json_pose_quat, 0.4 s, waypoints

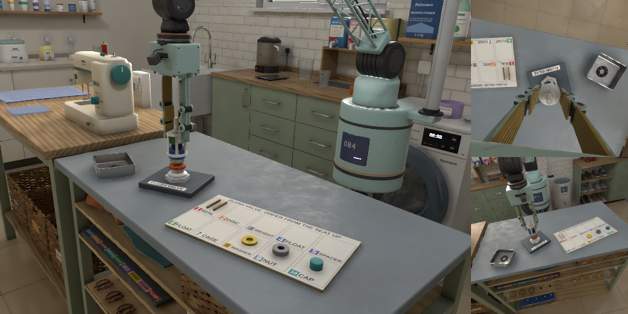R 926 -82 162, 0 0 -100, 5 -100 0, 54. Camera 1529 843 477, -63 -70 -33, -75 66 3
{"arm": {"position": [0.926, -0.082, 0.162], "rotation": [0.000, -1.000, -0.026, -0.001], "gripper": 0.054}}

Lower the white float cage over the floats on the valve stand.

{"arm": {"rotation": [0.001, -1.000, -0.026, -0.002], "gripper": 0.067}}
